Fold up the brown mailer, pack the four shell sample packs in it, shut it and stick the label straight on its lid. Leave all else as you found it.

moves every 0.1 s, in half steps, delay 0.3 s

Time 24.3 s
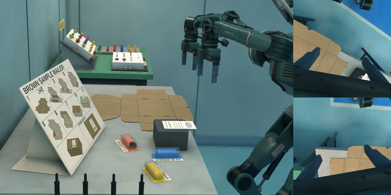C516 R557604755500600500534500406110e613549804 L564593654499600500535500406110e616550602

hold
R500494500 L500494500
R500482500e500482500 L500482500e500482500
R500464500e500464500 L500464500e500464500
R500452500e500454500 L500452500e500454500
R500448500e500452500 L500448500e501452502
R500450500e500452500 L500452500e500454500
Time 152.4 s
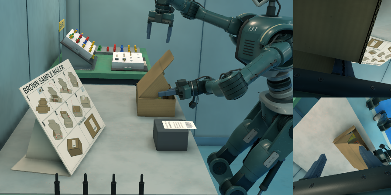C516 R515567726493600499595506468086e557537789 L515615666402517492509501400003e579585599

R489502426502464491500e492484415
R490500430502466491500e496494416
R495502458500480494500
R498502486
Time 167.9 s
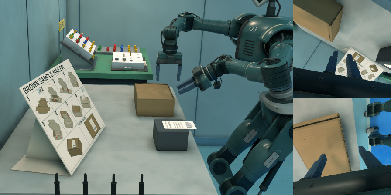C516 R528610704500600499600500507084e551551776 L534605646416554509510531406023e609566573

L523500446538496504500
L525500446538496502500
L523498446536496503500
R500500500 L522498444536496503500
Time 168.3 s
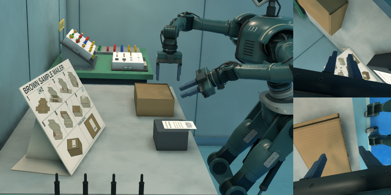C516 R528609704500600500600500507084e551551776 L537604636415548522511557419026e631561568

L523498446536498503503
L522500451533498501500
L519502456531498500500
L518502458532496502500e565564528
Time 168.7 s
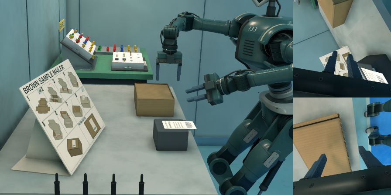C516 R528609704500600500600500507084e551551776 L542604624413538531511577438026e649555569

L521500453534496503500e558558532
L523496446536498503500e550548532
L524498444536498503500e535526524
L522498442536496503503e525512516
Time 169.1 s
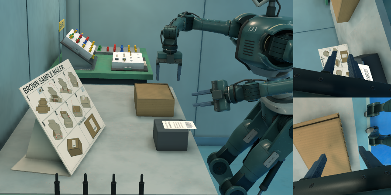C516 R528609704500600500600500507084e551551776 L547604613412529537512590459029e664565574

L522498442538496502500e517504510
L520498451532496502500e509494504
L511498472517498502500
hold
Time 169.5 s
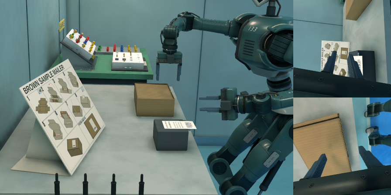C516 R528609704500600500600500507084e551551776 L552604601410515542510598485031e673572580

L498500501
hold
hold
hold
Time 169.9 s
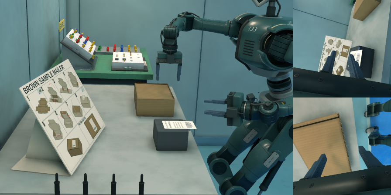C516 R528609704500600500600500507084e551551776 L555604595410508542509600500032e674571580

L493528498e488504493
L487552497500498500500e472516489
L486548495
L491532496
L494526500e478500489
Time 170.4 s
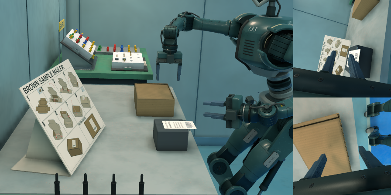C516 R528609704500600500600500507084e551551776 L554608595410508542509600500032e673572579

L494526500e455460471
L487526497e431440460
L476524496e422450465
L468518496e429468475
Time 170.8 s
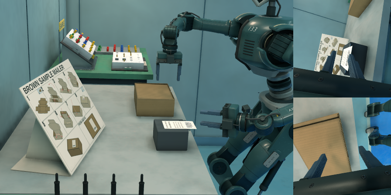C516 R528609704500600500600500507084e551551776 L552615594409508542509600500032e668574577

L466508497500498500496e440478483
L475502498e463488491
Le485494498
L500496500500500500496
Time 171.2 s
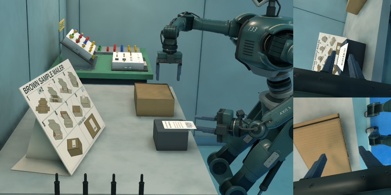C516 R528609704500600500600500507084e551551776 L547619593409508542509600500032e653564570

hold
L502502499500500500496
L502508499e489494497
L502508499500500500496e487494497
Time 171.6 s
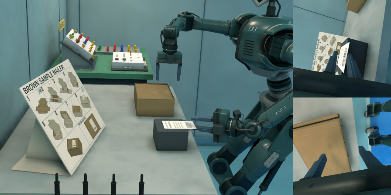C516 R528609704500600500600500507084e551551776 L545619593409508541509600500024e648562569

hold
L500500500500500500496
hold
L500500500500500500497
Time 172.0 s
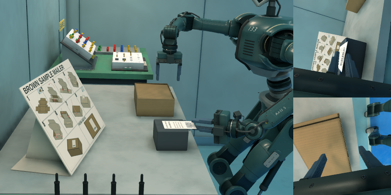C516 R528609704500600500600500507084e551551776 L545620593409508541509600500016e647561569

hold
L500500500500500500497
hold
L500500500500500500497
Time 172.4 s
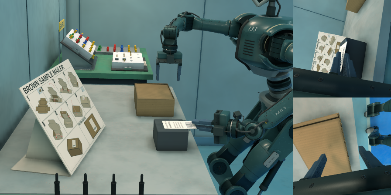C516 R528609704500600500600500507084e551551776 L545620593409508541509600500008e647561569

hold
R500500500500500500487
R490498503496508501500 L502492501
R473496507490522503474 L504478501e519494501
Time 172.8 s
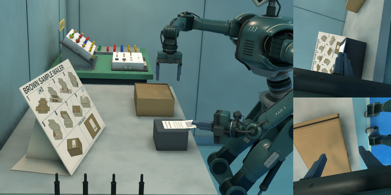C516 R528609704500600500600500507084e551551776 L545620593409508541509600500000e647561569

R460494513487532506500 L507460502e530488504
R458494513485534506478 L506446500e539484506
R457494511485534504500 L502436499e541484508
R457496511485534504481e506502521 L500430500e544486509
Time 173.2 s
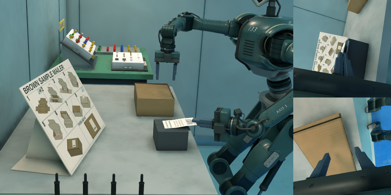C516 R524609705498600495600501496060e551551778 L545617593409508541509600500000e648561569

R458496513485534506500e509498525 L500446500
R458494513485534506481 L500474500
R456494514485534506500
R456492512485534506480
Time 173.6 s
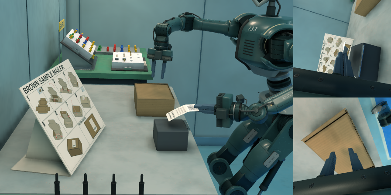C516 R514608708492599485595503470029e552552783 L546603593409508541509600499000e658557571

R458494513485534504500
R458494513485534504500
R470496510489524505500
R485498506
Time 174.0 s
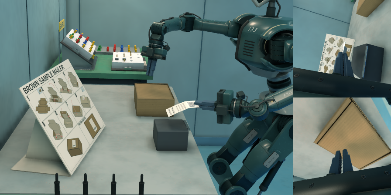C516 R505606711483596477584502446001e554553787 L546601593409508541509600500000e660557572

R498500501498502501500
hold
R500500500
B501497500
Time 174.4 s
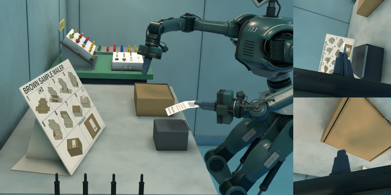C516 R500606713478594474576500435000e555554789 L546601593409508541509600500000e660557572

B502491499
B503482499
B505475499
B506472499
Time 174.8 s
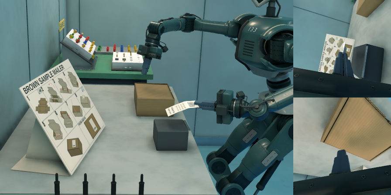C516 R499606713478594474576500435000e554554790 L546602594409508541509600500000e659557572

B505473499
B504478499
B503486499
hold
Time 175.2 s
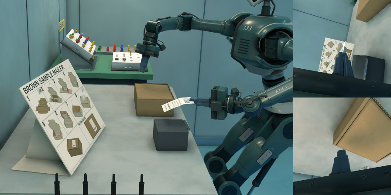C516 R496606725478594474575500434000e552554799 L542601605409508541509600500000e656557581

hold
hold
hold
hold
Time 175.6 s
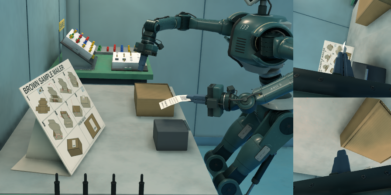C516 R495606730478594474575499434000e551554806 L541601611409508542509600500000e654557588

hold
L500500506
L491502544
L483502583
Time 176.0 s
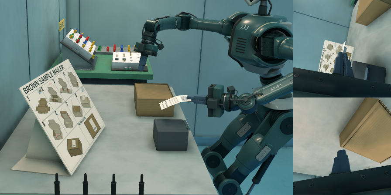C516 R495606730478594474575500434000e551554806 L541601610409508542509600500000e654557588

L478502603
L478502603500502500500e456518489
L479502601e436504486
L482504596e422494486
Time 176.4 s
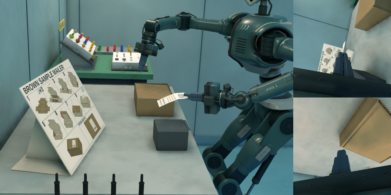C516 R495606730478594474575500434000e551554806 L538602622409508541509600500000e653559587

L480504596499500498500
L479506601e396500497
Re498504501 L479508601501500498500e389512505
L480506603
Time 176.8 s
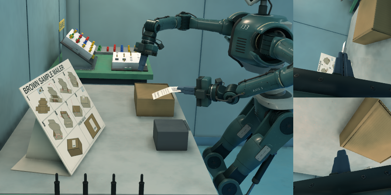C516 R495605730478594474575500434000e551554806 L534602644410508543509600500000e640561585

L480504603
L478504603500502500500
L477506601499502498500
L479506601
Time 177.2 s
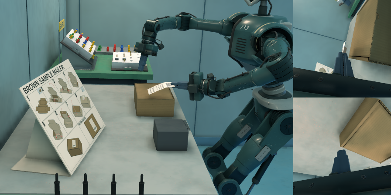C516 R495605730477594474575500434000e551554806 L529603667410508543510600501000e615563585

L480504603e392522570
L481504598500502500500e405518577
L487502568
L495500526
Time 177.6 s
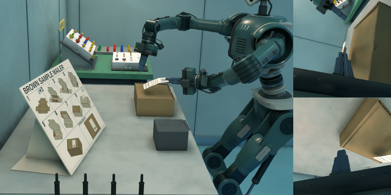C516 R495606730478594474575500434000e551554806 L524605689411509544510599501000e589568596

hold
hold
hold
hold
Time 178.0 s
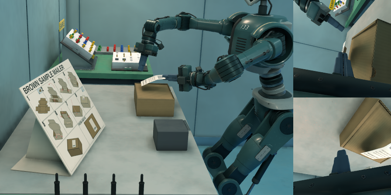C516 R495606730478594474575500434000e551554806 L521605701411509544510599501000e576571608

hold
L499500498
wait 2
R504508460 L506522498500498500500
R505514420 L510544497500494500500
R509518400 L506548498
R508518407e482498424 L502538501
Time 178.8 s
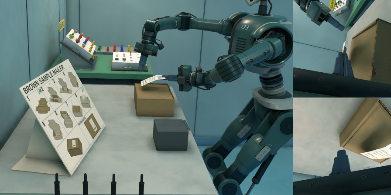C516 R495606730478594474575500434000e551554806 L521605701411509545510599501000e576571607

R507520417e487502427 L500522500e497508505
R506522428
R505530449 L500500500
R502536468501500502500
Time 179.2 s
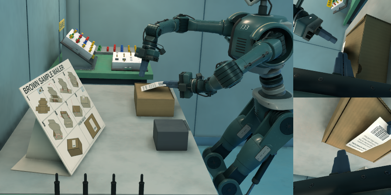C516 R497609711478594474575499434000e546555791 L522614700410509542510599501000e576578609

R500522484
hold
R500500500
hold
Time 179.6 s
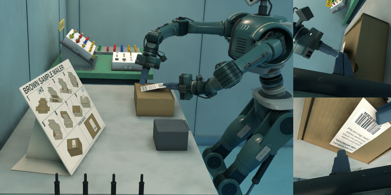C516 R498616699478594474575500434000e545558780 L523615700410509542510599501000e576577610

hold
R502502501
R506506500500502500500
R504508499
R502510499
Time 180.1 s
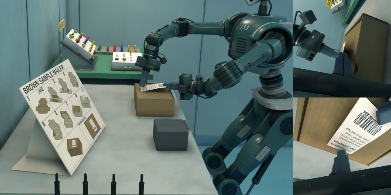C516 R498617698477594474575500434000e545559779 L523615700410509542510599501000e576577610

R502512499
R502512499
R500512500
R500500500 L500500500
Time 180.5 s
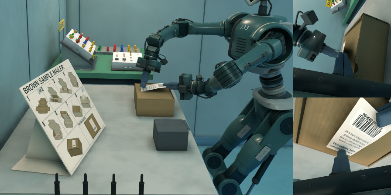C516 R498618698477594474575500433000e545560779 L523615700410509542510599501000e576577610

hold
hold
hold
hold
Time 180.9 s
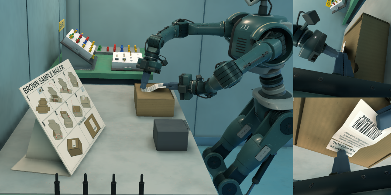C516 R499619698477594474575500433000e545560780 L522615700410509542510599501000e576577610

hold
R498504501 L500498500500500500512
R498510501 L504494501
L523492500
L541492499500500500506
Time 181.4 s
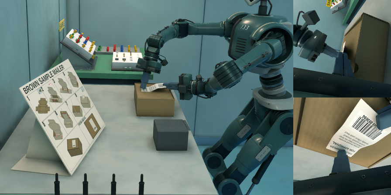C516 R499619698477594474575500433000e545560780 L522615700410509542510599501000e576577610

L544490480
L539484459500500500511
L531476432e562462438
R500508500 L522472413500500500513e593456423
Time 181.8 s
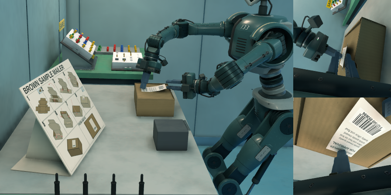C516 R499619698477594474575500433000e545560780 L527613700410509542510599501018e577578609

R511498501 L520470404e624458421
R523488502 L519472408e634466435
R532488502 L512482445e588482466
R532500502499500498500 L505494480
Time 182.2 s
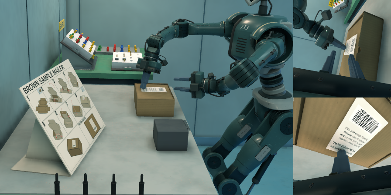C516 R499619698477594474575500433000e545560780 L535609687410509542511599500038e591572596

R519514501
R508520500
R502514499
R504508501
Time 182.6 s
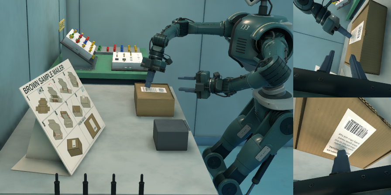C516 R505618699477594474575500433000e545559782 L538605674410509542511599500040e610567587

R513498501
R525488502
R532488502
R533498501
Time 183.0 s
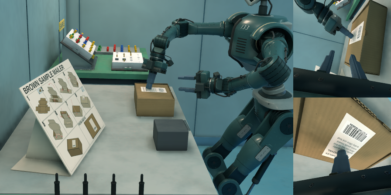C516 R505619699477594474575500433000e545560783 L538605674410509542511599500040e610567587

R521512501
R506520500
R500516500
R502508501
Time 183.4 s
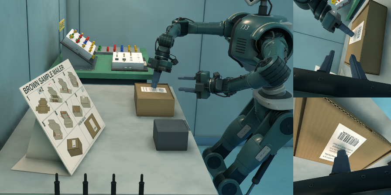C516 R512618699477594474575500433000e545559785 L537605674410509542511599500040e610567587

R513496503
R526486503e500482506
R532486502
R532500502
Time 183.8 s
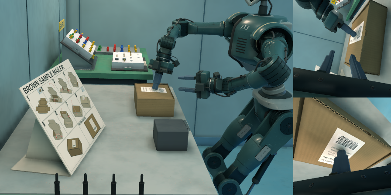C516 R513619699477594474575500433000e545560785 L538605674410509542510599500040e610567587

R521516501
R508522500
R502514499
R500504500
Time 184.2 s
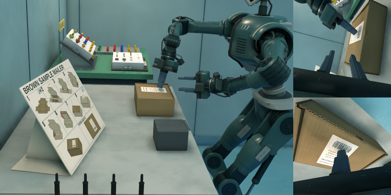C516 R519618700477594474575500433000e545558787 L537605674410509542511599500040e610567587

R499472502
R498438509500500500512
R499430527
R500446546500500500525
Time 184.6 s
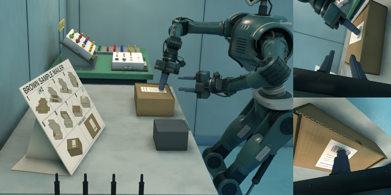C516 R520619700477594474575500433000e545559787 L537605674410509542511599500040e610567587

R499458558
R500462562502500499520e517478557
R500462562e521474556
R500462562500500500516
